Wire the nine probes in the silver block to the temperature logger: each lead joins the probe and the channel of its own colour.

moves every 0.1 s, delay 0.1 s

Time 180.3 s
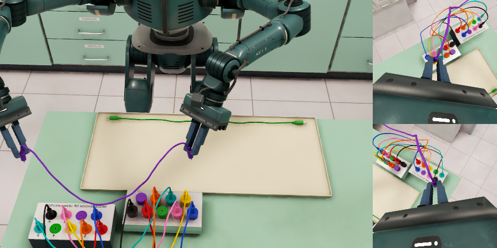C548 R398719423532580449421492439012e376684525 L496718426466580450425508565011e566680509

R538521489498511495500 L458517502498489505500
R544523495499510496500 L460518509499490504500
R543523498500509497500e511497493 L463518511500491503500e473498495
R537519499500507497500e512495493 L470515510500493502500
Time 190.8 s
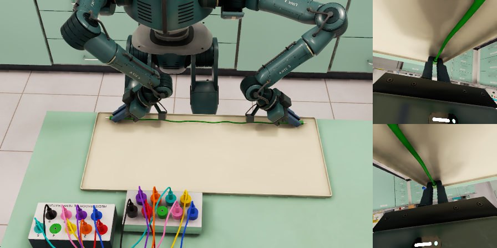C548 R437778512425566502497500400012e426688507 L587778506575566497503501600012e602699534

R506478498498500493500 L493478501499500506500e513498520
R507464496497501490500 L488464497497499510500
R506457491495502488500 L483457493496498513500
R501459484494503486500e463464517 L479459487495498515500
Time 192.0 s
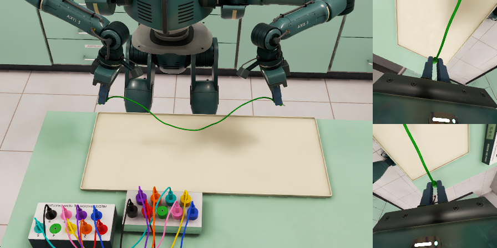C548 R435736489477596485479480404012e385663528 L561736489523596485487518597012e607687545

R487475468493506484500 L471475471494494516500
R485478466493507485500e480507514 L469478468494494516500
R483481464493508486500e485507510 L466481465494493515500
R481485463493508487500e487510507 L465485461495492514500
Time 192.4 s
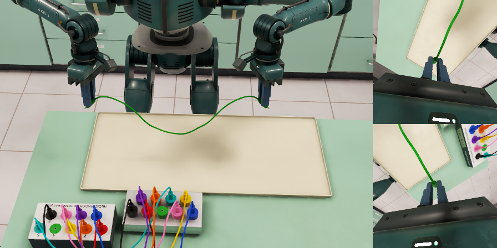C548 R429726474498597477464477409012e374666535 L547725475501597478473522594012e603683539

R479488463494508487500e489511504 L465488459495491514500
R478491463494509488500 L466491459495491513500
R477493463494510489500 L467495458495491511500
R476495462495510489500 L466497457495491511500
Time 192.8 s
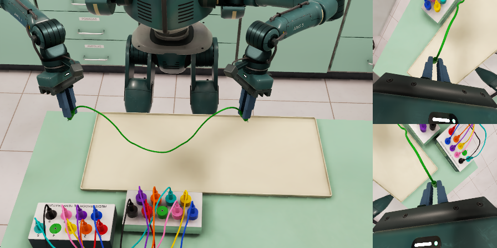C548 R419721458512594467448478417012e370671537 L532720458485594470457521588012e594680528

R475496462495510489500 L466498457496491511500
R475497462495510490500e503509492 L467498457496491510500
R476497462495510490500e506508489 L467498457496490510500
R476497462495510490500e507510488 L467497457495490510500
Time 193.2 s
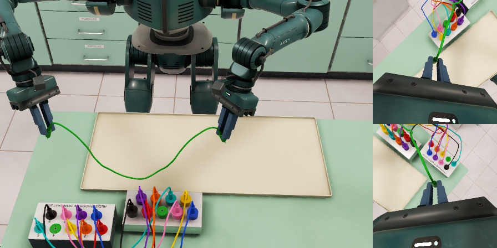C548 R408719441521588458433482428012e369676534 L517719439474589463442517580012e581681517

R475497462495510490500e509511486 L467498457495490510500
R477499462495511490500e512513483 L466499458496490511500
R483502461495512489500e517512479 L465502461496489511500
R494511462496513490500 L464508471496487510500
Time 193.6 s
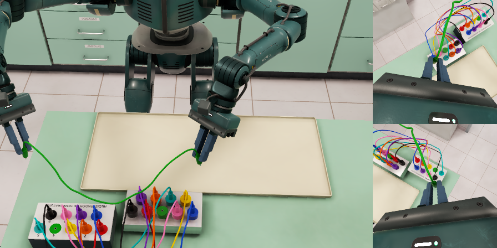C548 R398719425527581449420489440012e374681528 L501718421466582454428509569012e565683508

R506518464496515491500 L465514482496486509500
R520525471497515493500 L469521497497486507500
R529529478499514495500 L474524508498488505500e495501499
R529526485499511496500 L480521512499490503500
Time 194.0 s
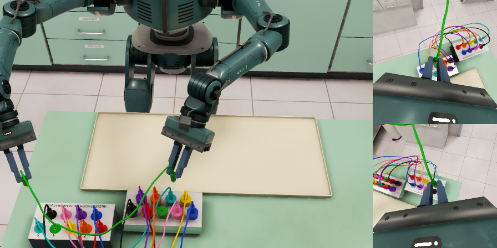C548 R402727410525575439409497459012e383687519 L487725415467575443415502552012e554687504

R523519490499508498500 L486515509500492502500
R512511495500504499500 L493509505
L498503502
hold
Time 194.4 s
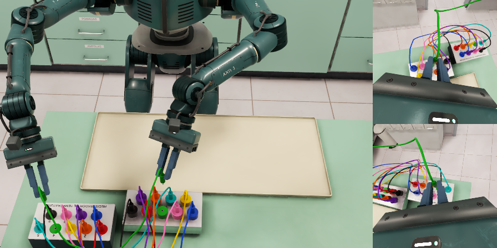C548 R410735406521574437405500468012e388690516 L482730418471574440410500545012e552687503

hold
hold
L500500500500500501500
hold
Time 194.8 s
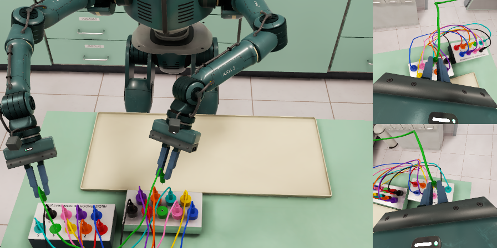C548 R410734407521574437405500468012e388690516 L482730418470574440411500545012e552687503

hold
R501503500 L501503498
R502507499500500501500 L503508496
R503513499 L504513494
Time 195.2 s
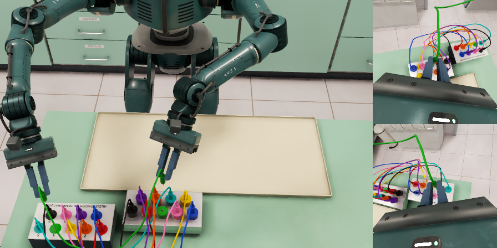C548 R410735407521574437405500468012e388690516 L482731418470574440410500545012e552687503

R503516498 L506516491
R503518498 L505516492
R504518498499501500500 L504514493
R504518498 L501514496
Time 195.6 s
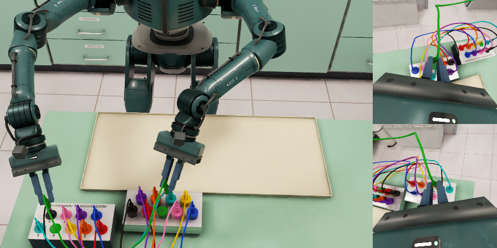C548 R411742406521575437405499468012e390693515 L484738414470574440411500545012e552692502

R503518498500500500500 L499519500
R502517498e507507496 L498522501e497506498
R502515498 L497522501
R500513498 L498518501
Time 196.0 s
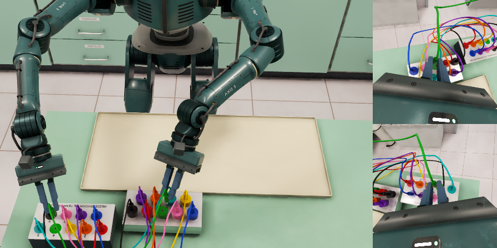C548 R413750405520574436405499469012e391697513 L483746414470574440411500545012e551695502

R497514498 L499516502
R495514498 L497513502
R495514499 L495511503
R497514499 L494510503
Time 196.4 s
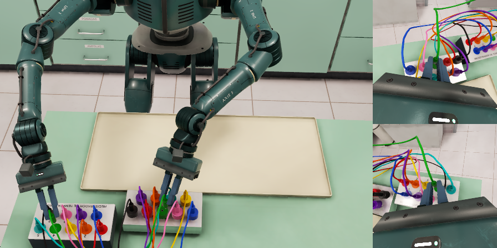C548 R411756404520574436405499468012e393701512 L482753415470574440410499545012e550698502

R499513500 L494510503
R499509500 L496508502
hold
hold
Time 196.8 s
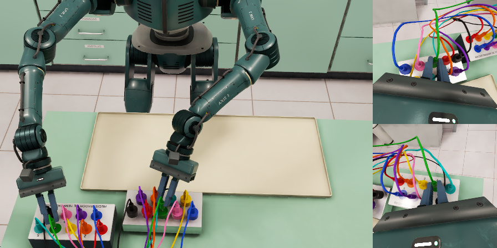C548 R411760404520574436405499469012e394705512 L480756416470574440410499544012e548700501

hold
hold
R501501500 L499500500
L499501500
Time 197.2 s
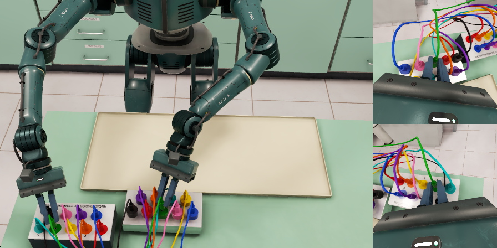C548 R411760404520574436405499469012e394705512 L480756416470574440410499545012e548700501

R500503500 L499502500
R500505500 L500504500
R500506500 L500505500
R500505500 L500506500
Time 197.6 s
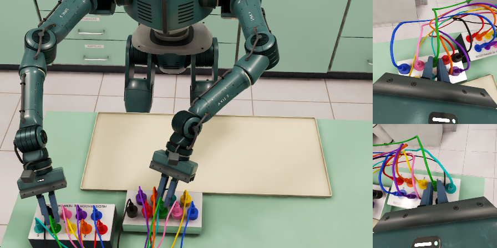C548 R411761404520574436405499468012e394705512 L480757416470574440410500545012e548701501

R500505500
hold
hold
R500510500 L500510500
R500515501501500500500 L500516500
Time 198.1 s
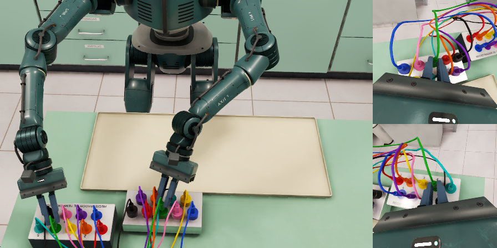C548 R411762404520574436405499468012e394706512 L480758416470574440410500545012e548701501

R500519501502500501500 L501520501502500499500
R500521502503500501500 L501521502
R499523502 L501524502504500498500
R499525502 L501526502
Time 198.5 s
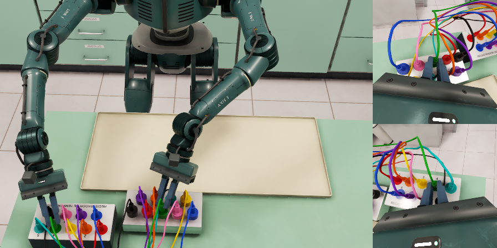C548 R411763404520574435405498468012e395708512 L480759416469572438410500545012e548703501

L501524502505500498500
R499520502
R500515502 L501515501504500498500
R500509501503500500500 L501508500503500499500e498496499
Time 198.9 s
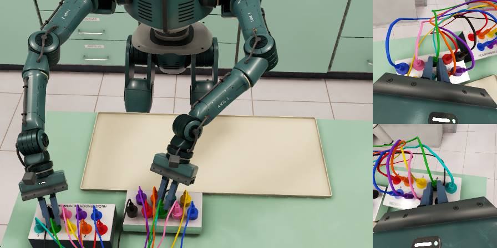C548 R411764404520573435405498468012e396709512 L480760416469573439411500545012e548704501

R500504501 L500504500e499496500
R500501500 L500500500501500499500
R500500500501500500500 L500499500
hold
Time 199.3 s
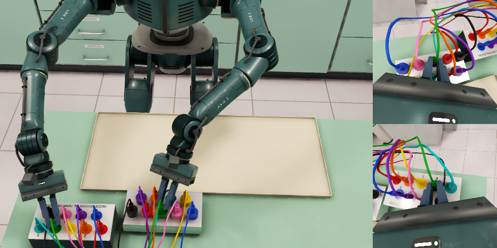C548 R411764404520575437405499468012e395708512 L480760416470574440411500545012e548702501

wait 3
R500501500 L500500500
R500502500499500500510 L500501499499500500510
R500502500499500500506 L500502499499500500506
hold
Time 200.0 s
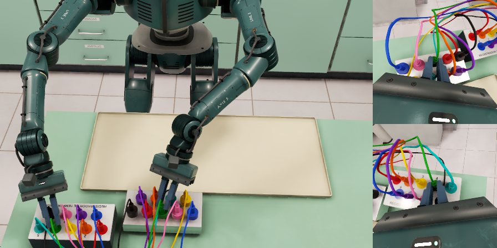C548 R411764404520575437405499468012e395707512 L480760416470574440411500545015e548702501

hold
hold
hold
R499501501 L501500501
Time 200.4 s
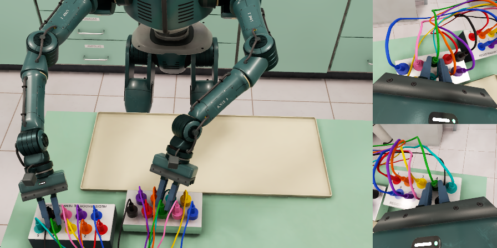C548 R411764404520575436405498468018e395707512 L480761416470574440411500545018e548702501

R497493507 L504492507
R494482516 L508482515
R492471526 L513471523
R489462532e462458525 L516463530e534472510
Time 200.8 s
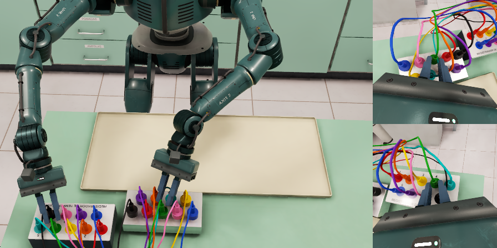C548 R410761407520575436405498468018e389703515 L482757419470574440411500545018e552699502

R487462537 L516463534e534471513
R487468538501500500522 L517468535501500501522e533476515
R488479533 L515478531
R490487526 L512488525
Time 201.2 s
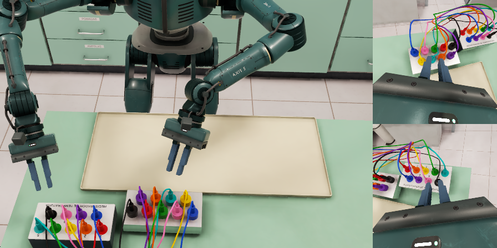C548 R405746422520574436405499469020e373687527 L489742433470574440411500545019e567688508

R494494514 L506495514
hold
R501501500 L499501500
hold
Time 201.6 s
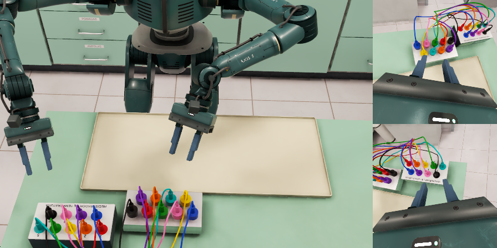C548 R402742430520574436405499468040e367684533 L492738440469574440411499545040e573685511

R500500500
L500500500
hold
hold
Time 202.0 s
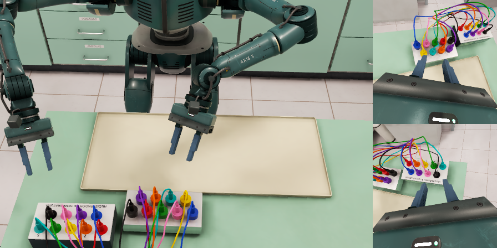C548 R402742430520575437405499468040e367684533 L492738440469574440411499545040e573686511

hold
hold
hold
hold
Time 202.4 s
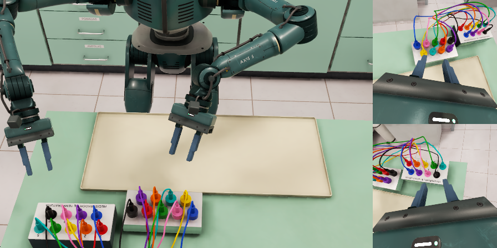C548 R402742430520575437405499468040e367684533 L492738440469574440411499545040e573686511

done
